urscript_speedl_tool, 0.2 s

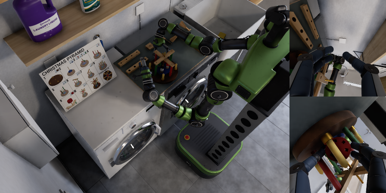R 145 1275 1077, 25 39 -89, 84 -54 0, 58, tips 0 -38 145, 12 37 146, -12 38 146. L -3 1134 926, -22 17 96, -4 -99 17, 21, tips 0 20 145, 12 -18 147, -12 -18 146. Base. Camera 2198, 1 86 51, 100 -1 0

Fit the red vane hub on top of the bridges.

speedl(in_tool([0.000, 0.000, 0.000, 0.00, 0.00, 0.00]), a=5) # right
rq_move(160) # right
set_thumb([0.000, -0.022, 0.000]) # right
set_index([0.000, 0.033, 0.000]) # right
set_middle([0.000, 0.028, 0.000]) # right
speedl(in_tool([0.000, 0.000, 0.000, 0.00, 0.00, 0.00]), a=5) # left
rq_move(212) # left
set_thumb([0.000, 0.000, 0.000]) # left
set_index([0.000, 0.000, 0.000]) # left
set_middle([0.000, 0.000, 0.000]) # left
set_base([0.000, 0.000, 0.00])
